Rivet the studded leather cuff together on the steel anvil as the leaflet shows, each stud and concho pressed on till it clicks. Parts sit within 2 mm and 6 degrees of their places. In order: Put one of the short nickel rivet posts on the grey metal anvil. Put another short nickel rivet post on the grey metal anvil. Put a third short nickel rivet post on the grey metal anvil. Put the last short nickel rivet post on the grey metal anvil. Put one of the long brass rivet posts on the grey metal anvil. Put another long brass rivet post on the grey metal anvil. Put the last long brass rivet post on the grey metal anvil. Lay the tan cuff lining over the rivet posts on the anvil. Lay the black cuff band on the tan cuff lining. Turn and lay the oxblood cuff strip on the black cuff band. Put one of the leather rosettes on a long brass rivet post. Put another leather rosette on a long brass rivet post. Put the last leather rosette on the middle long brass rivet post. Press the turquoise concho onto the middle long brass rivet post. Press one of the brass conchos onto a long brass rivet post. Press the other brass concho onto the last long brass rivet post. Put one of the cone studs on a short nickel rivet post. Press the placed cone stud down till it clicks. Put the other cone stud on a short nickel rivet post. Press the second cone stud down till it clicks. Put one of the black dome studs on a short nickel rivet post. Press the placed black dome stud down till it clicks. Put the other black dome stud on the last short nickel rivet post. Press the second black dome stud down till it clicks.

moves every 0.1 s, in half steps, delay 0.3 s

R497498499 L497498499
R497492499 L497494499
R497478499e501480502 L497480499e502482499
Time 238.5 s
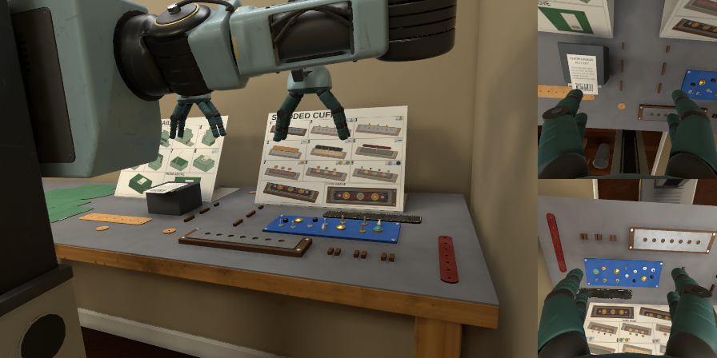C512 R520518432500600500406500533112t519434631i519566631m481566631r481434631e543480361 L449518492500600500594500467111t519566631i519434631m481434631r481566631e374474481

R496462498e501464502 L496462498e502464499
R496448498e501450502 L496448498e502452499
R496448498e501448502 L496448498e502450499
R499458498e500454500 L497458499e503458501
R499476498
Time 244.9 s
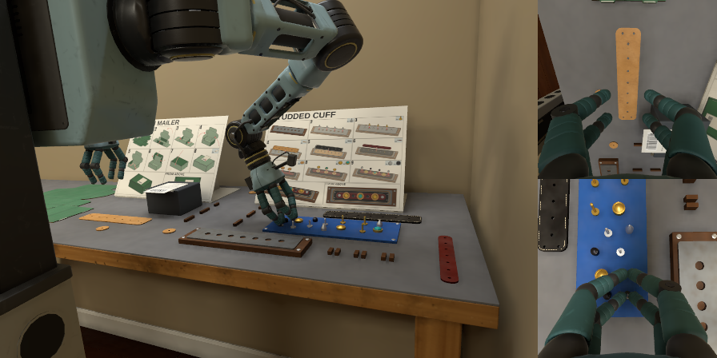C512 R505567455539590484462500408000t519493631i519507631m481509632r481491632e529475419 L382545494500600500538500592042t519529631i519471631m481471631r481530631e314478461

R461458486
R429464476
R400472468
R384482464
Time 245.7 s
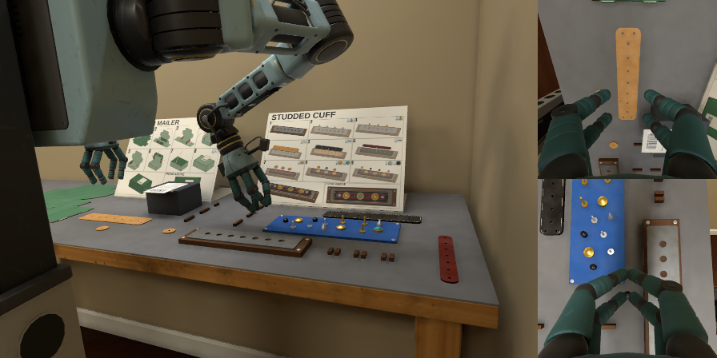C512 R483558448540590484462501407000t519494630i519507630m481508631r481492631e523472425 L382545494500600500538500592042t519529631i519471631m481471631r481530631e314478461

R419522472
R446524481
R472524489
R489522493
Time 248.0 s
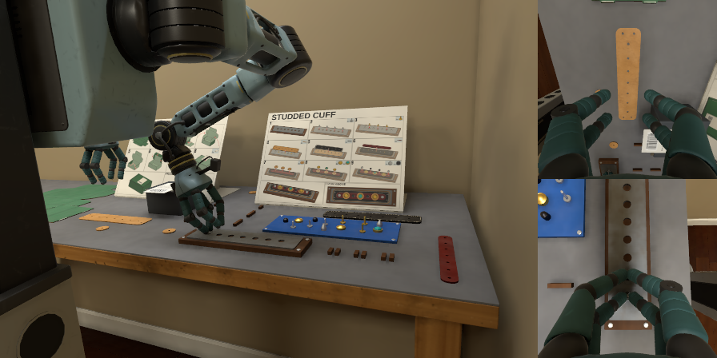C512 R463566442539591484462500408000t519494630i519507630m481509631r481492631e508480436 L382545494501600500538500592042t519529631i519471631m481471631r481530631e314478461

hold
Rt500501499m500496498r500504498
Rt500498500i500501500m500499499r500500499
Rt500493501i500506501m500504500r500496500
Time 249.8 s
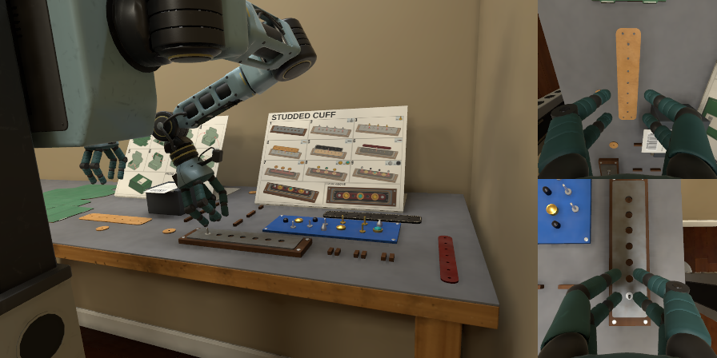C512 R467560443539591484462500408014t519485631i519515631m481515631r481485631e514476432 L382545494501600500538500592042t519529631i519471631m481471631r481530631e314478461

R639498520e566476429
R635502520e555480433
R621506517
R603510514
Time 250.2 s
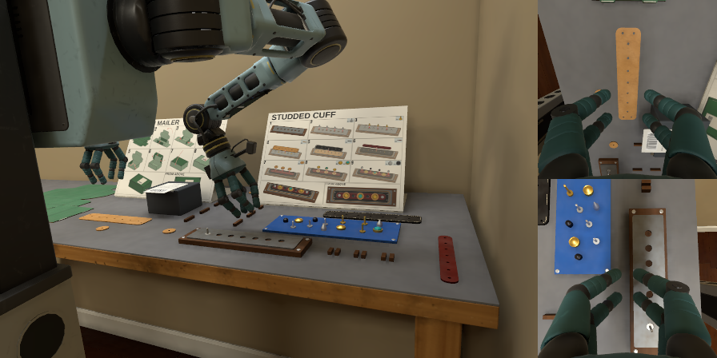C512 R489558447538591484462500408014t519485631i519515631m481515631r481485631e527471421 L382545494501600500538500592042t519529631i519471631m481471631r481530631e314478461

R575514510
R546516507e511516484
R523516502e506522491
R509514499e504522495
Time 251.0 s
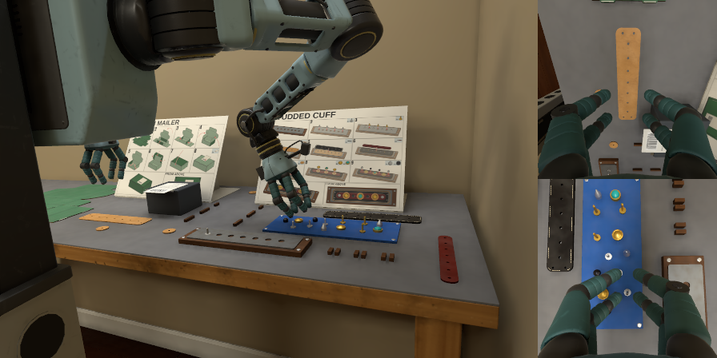C512 R512562450539591484462500408014t519485631i519515631m481515631r481485631e535473410 L382545494500600500538500592042t519529631i519471631m481471631r481530631e314478461

hold
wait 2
R501510497
R499518498
R499524498
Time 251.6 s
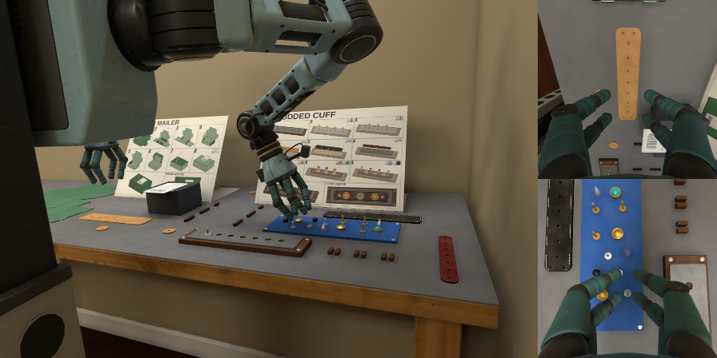C512 R512563450539591484462500408014t519485631i519515631m481515631r481485631e535473410 L382545494500600500538500592042t519529631i519471631m481471631r481530631e314478461

R499520498
R501516497
R501510497
R501506497
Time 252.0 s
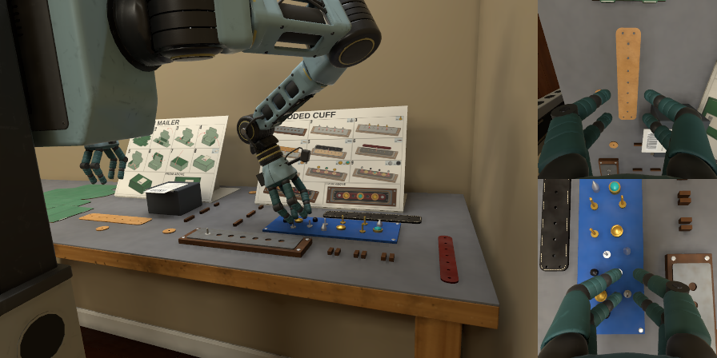C512 R512566451539591484462500408014t519485631i519515631m481515631r481485631e534475412 L382545494500600500538500592042t519529631i519471631m481471631r481530631e314478461

hold
hold
R499500498
hold
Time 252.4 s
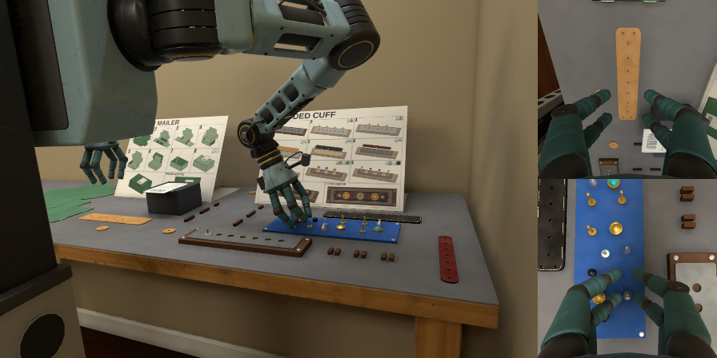C512 R512568450539591484462500408014t519485631i519515631m481515631r481485631e534476412 L382545494500600500538500592042t519529631i519471631m481471631r481530631e314478461

hold
Rt500505500i500495500m500495500r500504500
hold
Rt500505500i500495500r500504500
Rt500505500i500495500m500495500r500504500
Rt500505500i500495500m500495500r500504500
Rt500505500i500495500m500495500r500504500
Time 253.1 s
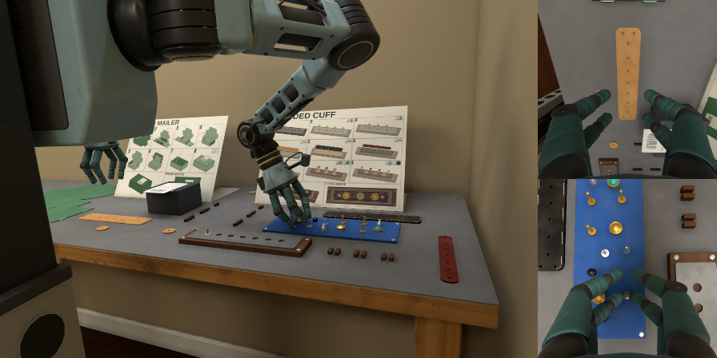C512 R512568450539591484462500408005t519490631i519511631m481511631r481488631e534476412 L382545494500600500538500592042t519529631i519471631m481471631r481530631e314478461

R501490497t500502500i500498500m500499500r500501500
R501474497t500503498i500494497m500495498r500505498
R495460496i500495497
R489456493
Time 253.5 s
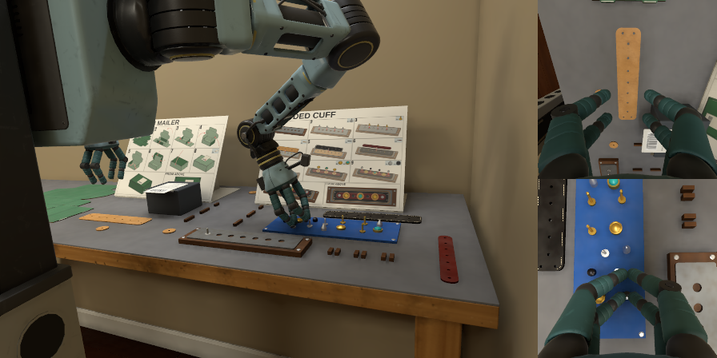C512 R512568450539591484462500408000t519494632i519507632m481508632r481490631e534476412 L382545494500600500538500592042t519529631i519471631m481471631r481530631e314478461

R467460485r500504498
R439464474
R418470466
R402480459
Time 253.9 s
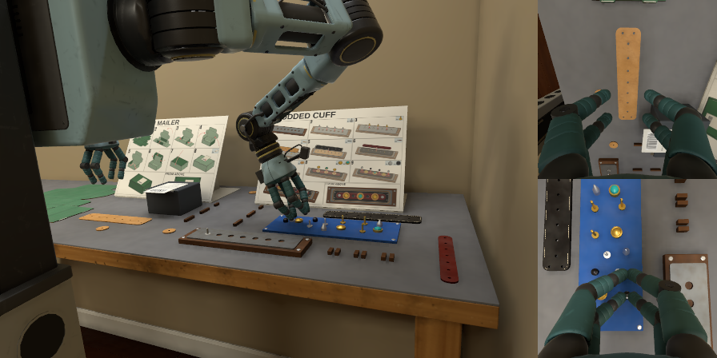C512 R511562450539591484462500408000t519494631i519507631m481508631r481491631e535473410 L383545494500600500538500592042t519529631i519471631m481471631r481530631e314478461

R397492455
R396502456e457512557
R401510458t500502499
R413518462i500496498
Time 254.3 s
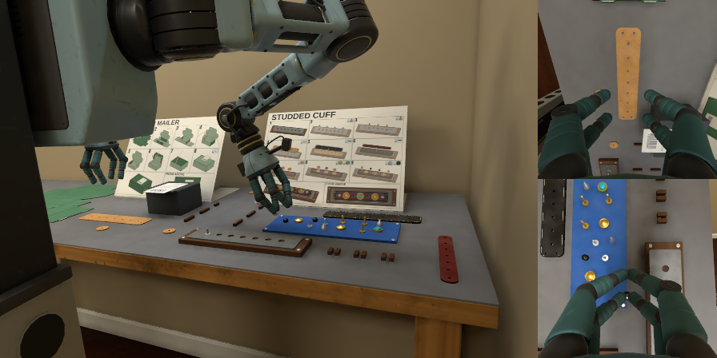C512 R498557445539591485462501408000t519494631i519507631m481508631r481491631e531473415 L382545494500600500538500592042t519529631i519471631m481471631r481530631e314478461

R433522471m500496498
R457526480t500502499
R477524489
R491522494
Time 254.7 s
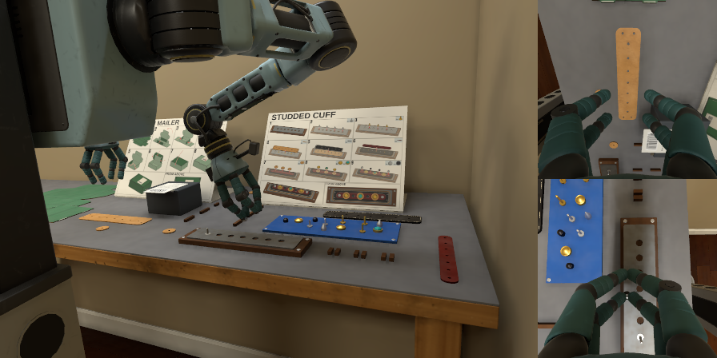C512 R481560438540590484462501408000t519494631i519507631m481508631r481491631e524476424 L382545494500600500538500592042t519529631i519471631m481471631r481530631e314478461

R498516497
R501510497
R501506497
hold
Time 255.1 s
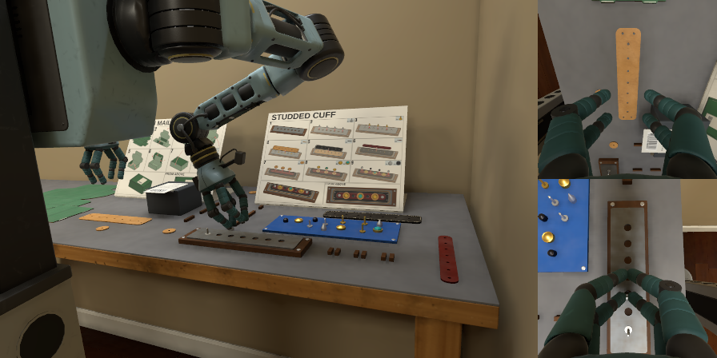C512 R478563437539591484462500408000t519494631i519507631m481508631r481491631e521479426 L382545494500600500538500592042t519529631i519471631m481471631r481530631e314478461

hold
Ri500497498
hold
hold
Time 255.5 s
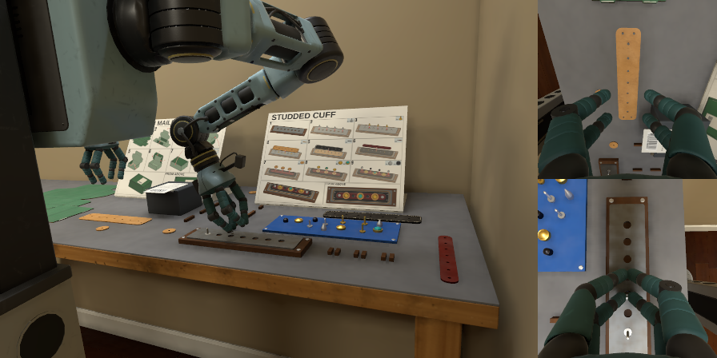C512 R478564436539591484462500408000t519494630i519507630m481508631r481491631e521480426 L382545494500600500538500592042t519529631i519471631m481471631r481530631e314478461

R499502498
R498504497
R498506497t500501499
R501508497
R501508497
R501508497
hold
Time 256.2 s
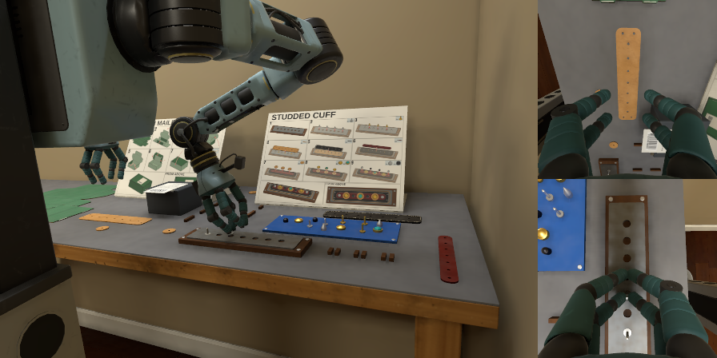C512 R477565436539591484462500408000t519494630i519507630m481508631r481491631e521480427 L382545494500600500538500592042t519529631i519471631m481471631r481530631e314478461

hold
hold
hold
hold
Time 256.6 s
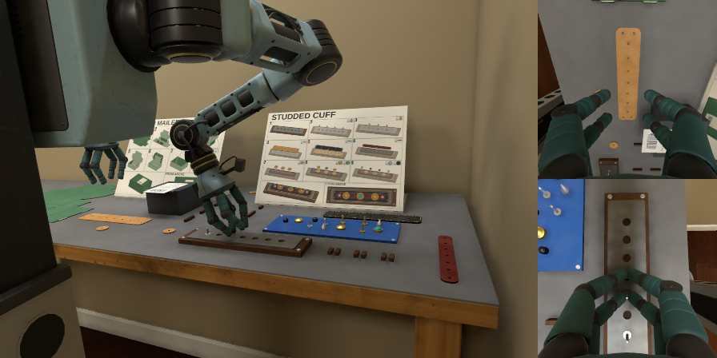C512 R477566436539591484462500408000t519493630i519507630m481508631r481491631e521481427 L382545494500600500538500592042t519529631i519471631m481471631r481530631e314478461

Rt500501500m500497499r500503499
Rt500497500i500502500m500501499r500500499
Rt500492501i500507501m500506500r500496500
Rt500492501i500509501m500507500r500495500
Ri500506501r500495501
Rt500498500
R502490499
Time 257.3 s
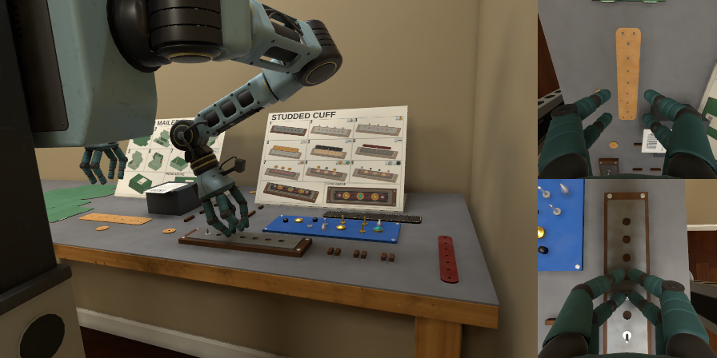C512 R477566436539591484462500408009t519487631i519512631m481512631r481488631e521481427 L382545494500600500538500592042t519529631i519471631m481471631r481530631e314478461

R502476499
R507466500
R521464504
R547468511
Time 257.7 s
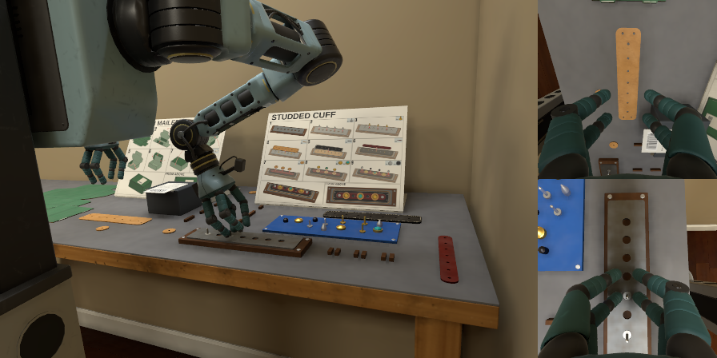C512 R477565436539591484462500408013t519485631i519514631m481515631r481485631e521480426 L382545494500600500538500592042t519529631i519471631m481471631r481530631e314478461

R580474523
R609482532
R624488537
R629494538
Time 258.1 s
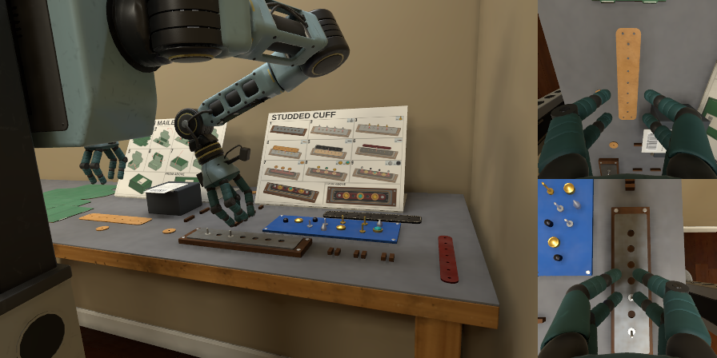C512 R486559439539591484462500408013t519485631i519514631m481515631r481485631e526476422 L382545494501600500538500592042t519529631i519471631m481471631r481530631e314478461

R629498538e535480443
R621504536
R609508532
R588512525
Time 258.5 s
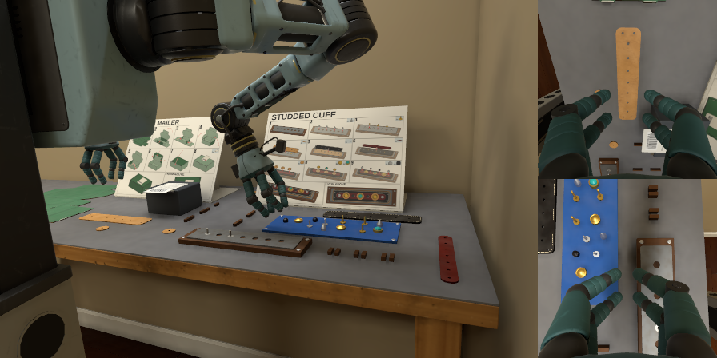C512 R504558445538591484462500408013t519485631i519514631m481515631r481485631e535472410 L383545494501600500538500592042t519529631i519471631m481471631r481530631e314478461

R563514518
R537516510
R517516504
R504514500
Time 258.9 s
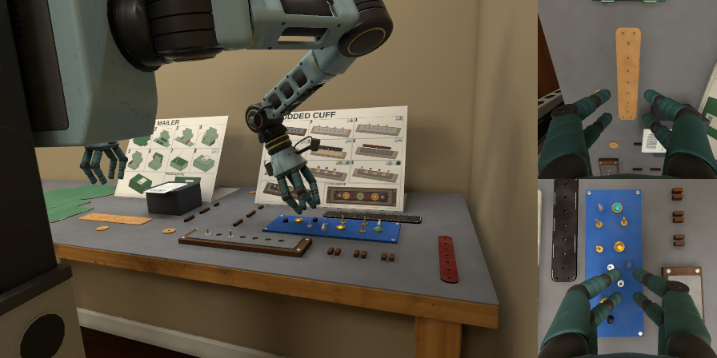C512 R520560450539591484462500408013t519485631i519514631m481515631r481485631e538472405 L383545494500600500538500592042t519529631i519471631m481471631r481530631e314478461

R499510498
R499506498
hold
hold
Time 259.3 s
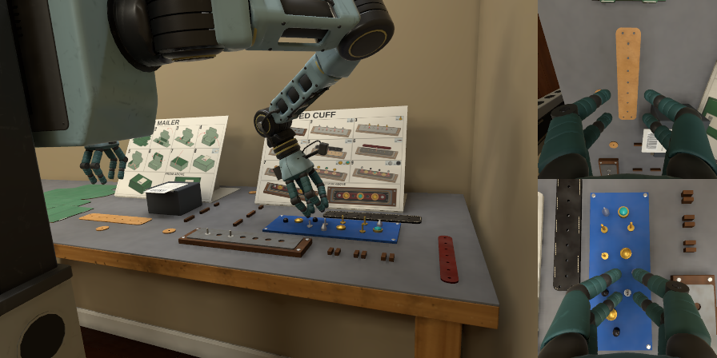C512 R522563451539591484462500408013t519485631i519514631m481515631r481485631e538473405 L383545494500600500538500592042t519529631i519471631m481471631r481530631e314478461

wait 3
R501508497
R499518498
R499524498
R499522498
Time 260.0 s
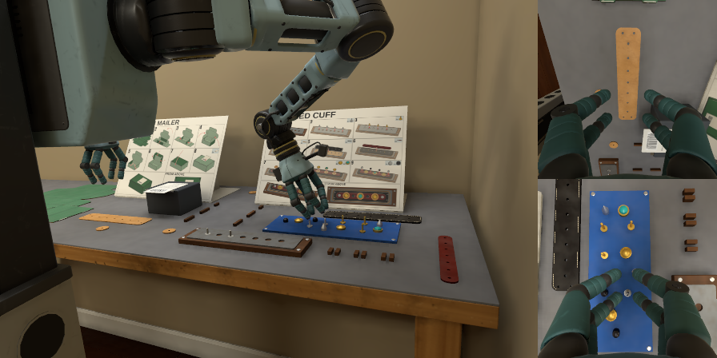C512 R522563451539591484462500408013t519485631i519514631m481515631r481485631e537473405 L383545494500600500538500592042t519529631i519471631m481471631r481530631e314478461

R501516497
R501510497
R499506498
R499502498
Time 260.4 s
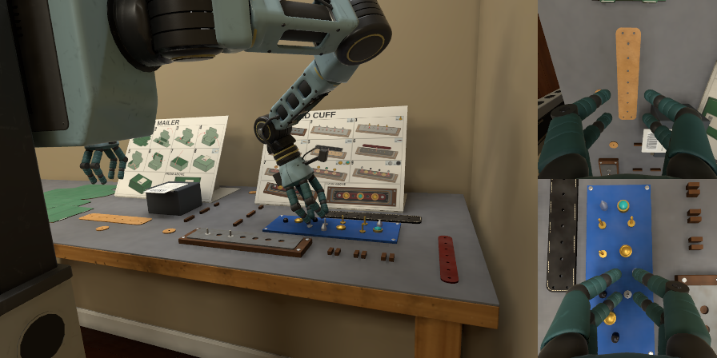C512 R522567451539591484462500408013t519485631i519514631m481515631r481485631e537475407 L383545494500600500538500592042t519529631i519471631m481471631r481530631e314478461

hold
hold
hold
Rt500505500i500495500m500495500r500506500
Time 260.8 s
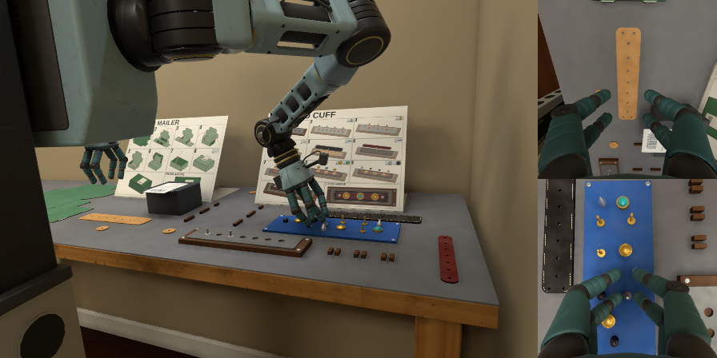C512 R522568451539591484462500408013t519485631i519514631m481515631r481485631e537475407 L383545494500600500538500592042t519529631i519471631m481471631r481530631e314478461

hold
Rt500505500i500495500m500495500r500506500
Rt500505500i500495500m500495500r500506500
Rt500505500i500495500m500495500r500506500
Rt500505500i500495500m500499500r500501500
R499490498t500502499i500496498m500495498r500506497
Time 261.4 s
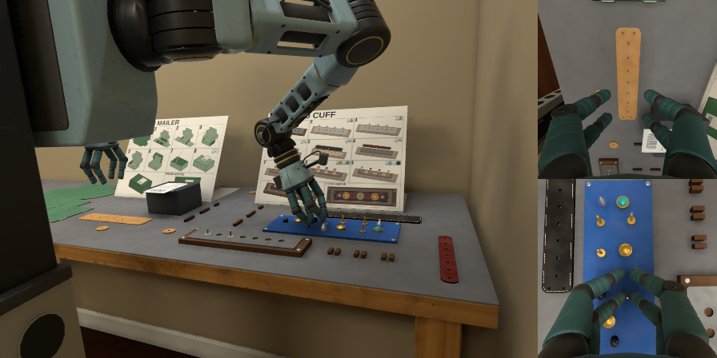C512 R522568451539591484462500408000t519492631i519508631m481510631r481492632e537475407 L383545494500600500538500592042t519529631i519471631m481471631r481530631e314478461

R501474497t500502498i500495497m500493497r500508496
R494460494t500501498i500496497m500495497r500506497
R485454488i500497498
R462456472m500495498
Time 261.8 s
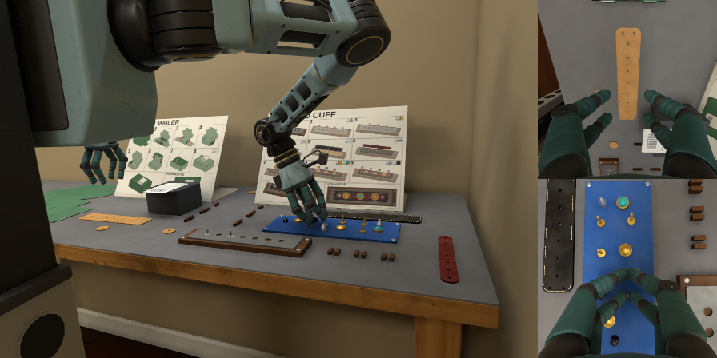C512 R522566451539591484462500408000t519493631i519506631m481509632r481493631e537474406 L383545494500600500538500592042t519529631i519471631m481471631r481530631e314478461

R428462452
R402474436
R386486425
R387500424
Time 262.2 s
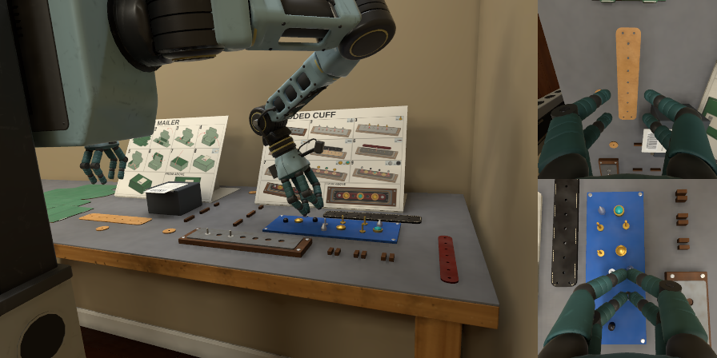C512 R517559447539591485462501408000t519493630i519506630m481510631r481493631e538472404 L383545494500600500538500592042t519529631i519471631m481471631r481530631e314478461

R397514432
R420524446498500501500
R446528463
R470526478
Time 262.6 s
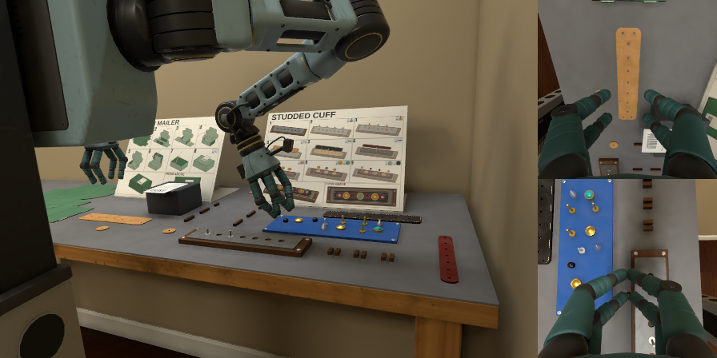C512 R497559434540591485462501407000t519493630i519506630m481510631r481493631e536474409 L382545494500600500538500592042t519529631i519471631m481471631r481530631e314478461

R487522490
R497518495
R501512497
R501506497
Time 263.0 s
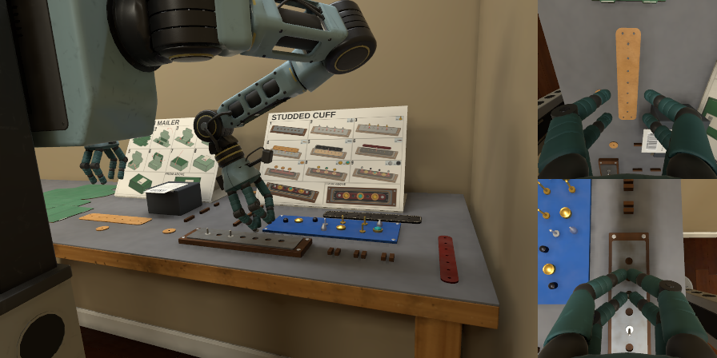C512 R492562431539590484462500407000t519493630i519506630m481510631r481493631e533478414 L382545494500600500538500592042t519529631i519471631m481471631r481530631e314478461

hold
hold
hold
hold
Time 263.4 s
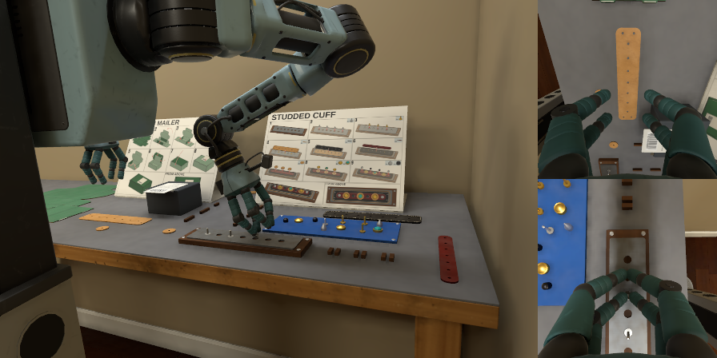C512 R491564431539591484462500407000t519493630i519506630m481510631r481493631e532478414 L382545494500600500538500592042t519529631i519471631m481471631r481530631e314478461

hold
R500502500
R498504501
R498508501
R500508500
R501508497
R501508497
hold
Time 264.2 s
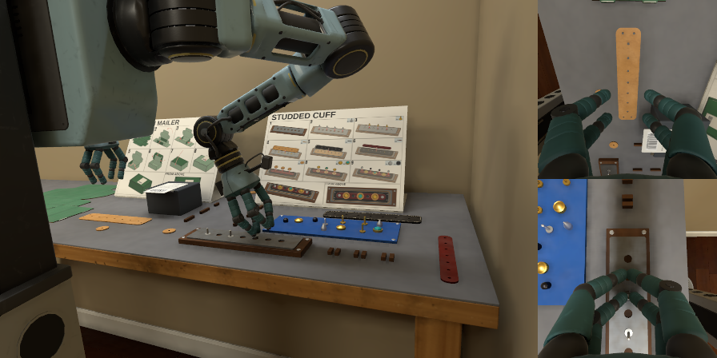C512 R491565431539591484462500407000t519493630i519506630m481510631r481493631e532479414 L382545494500600500538500592042t519529631i519471631m481471631r481530631e314478461

hold
hold
hold
hold
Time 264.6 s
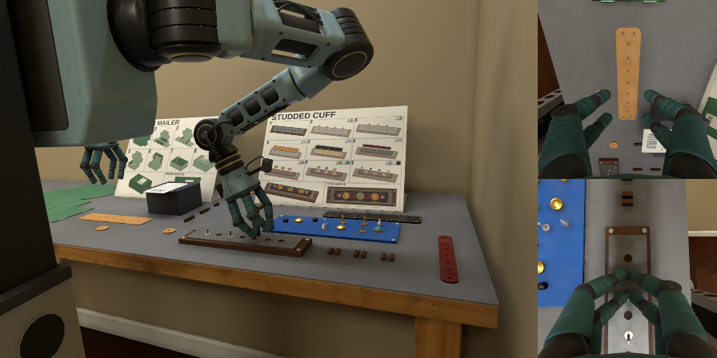C512 R491566431539591484462500407000t519493630i519506630m481510631r481493631e532480414 L382545494500600500538500592042t519529631i519471631m481471631r481530631e314478461

Rt500501500i500498499m500496498r500504498
Rt500497500i500502500m500500499r500499499
Rt500493501i500507501m500504500r500494500
Rt500493501i500508501m500505500r500493500
Rm500505500r500493500
Rm500503500r500496500
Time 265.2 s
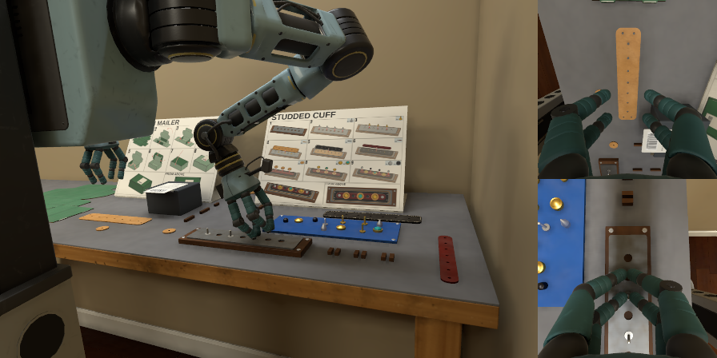C512 R491566431539591484462500407002t519490631i519508630m481511631r481491631e532480414 L382545494500600500538500592042t519529631i519471631m481471631r481530631e314478461

Rt500499500m500501500
hold
R501490497
R501476497
R506466501
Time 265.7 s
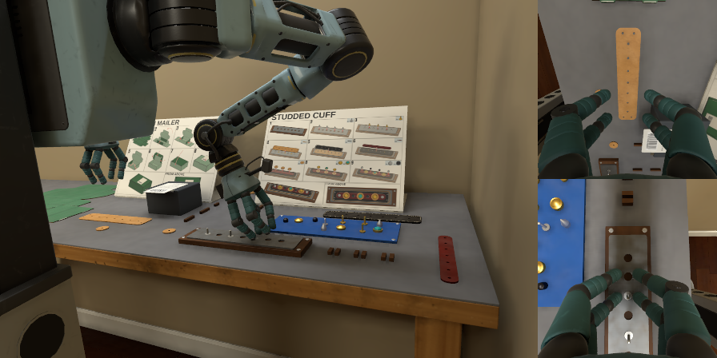C512 R491566431539591484462500407013t519485631i519515631m481515631r481485631e532480414 L382545494500600500538500592042t519529631i519471631m481471631r481530631e314478461

R517464508500502500500
R541468521500506500500
R571474536500510500500
R597482546500512500500
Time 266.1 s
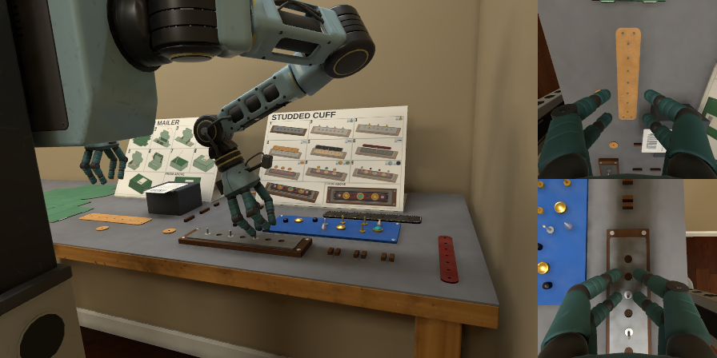C512 R492562431539591484462500408014t519485631i519515631m481515631r481485631e533477413 L382545494500600500538500592042t519529631i519471631m481471631r481530631e314478461

R610488552500514500500
R615494556500514500500e517484463
R613498557502514499500e510488478
R607504556502512499500
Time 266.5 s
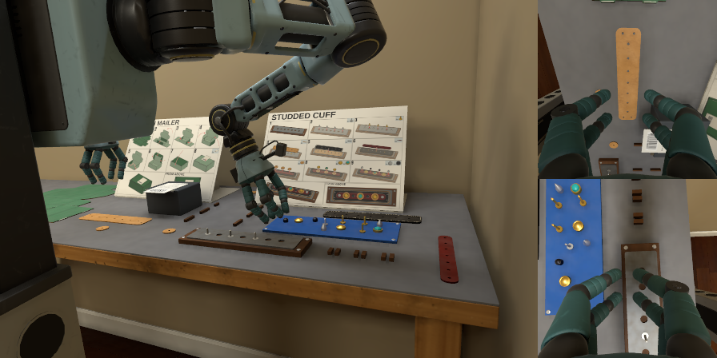C512 R506558439537591481456500410014t519485631i519515631m481515631r481485631e538474405 L382545494501600500538500592042t519529631i519471631m481471631r481530631e314478461

R596508549501512497500
R578512539501510497500
R555514525
R532516513
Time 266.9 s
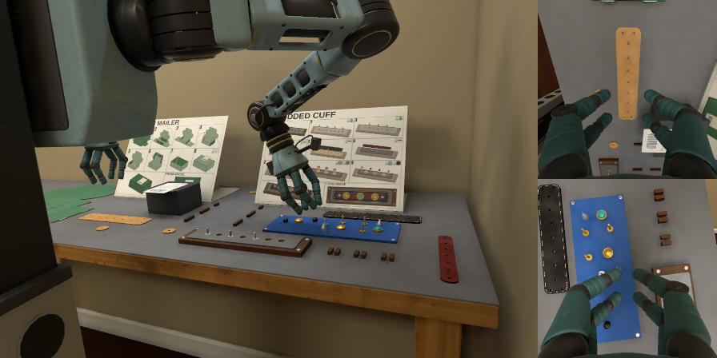C512 R524559448536591478449499414014t519485631i519515631m481515631r481485631e539473402 L383545494500600500538500592042t519529631i519471631m481471631r481530631e314478461

R515516505
R504514502
R500510500
hold
